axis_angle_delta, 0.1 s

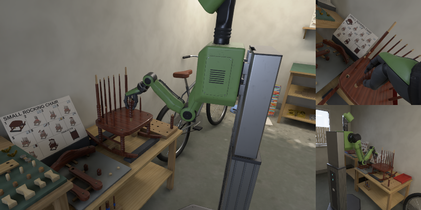R 529 -175 310, 7 -1 -100, 100 -7 7, 18, tips 15 31 124, 24 62 126, 6 65 125, -10 42 57. Base. Camera 17 917 838, 27 -88 -39, -95 -31 3

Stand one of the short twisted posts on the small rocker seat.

position: 3.1 3.4 -1.4; rotation: 0.00 0.00 1.00 6.0; gripper: 0.3; thumb: 0.1 0.7 -0.2; index: -0.1 -0.4 -0.1; middle: 0.0 -0.4 -0.1; ring: 0.0 -0.1 0.1
